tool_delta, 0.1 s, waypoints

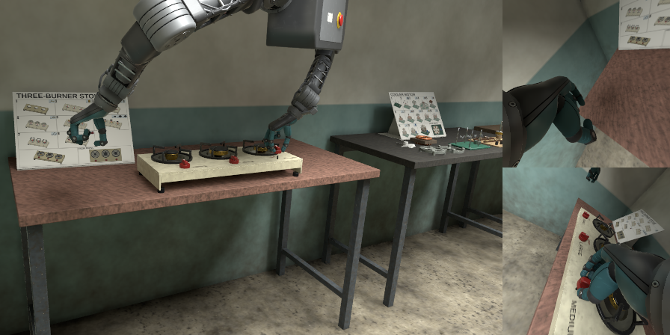R 124 374 1604, -1 100 0, -97 -1 -25, 26, tips 15 26 124, 24 64 125, 5 69 125, -10 43 55. L -453 313 1218, 0 100 1, 100 0 -4, 18, tips 17 -24 106, 17 -71 107, 6 -43 74, -10 -40 66. Base. Camera 490, 2 27 96, 100 -6 0

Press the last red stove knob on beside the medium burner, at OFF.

R505497512497496495485t501523493i498490497m500486495r500500500 L500500500500500500501t501501500i500500500m500500499r500500500 B500500500
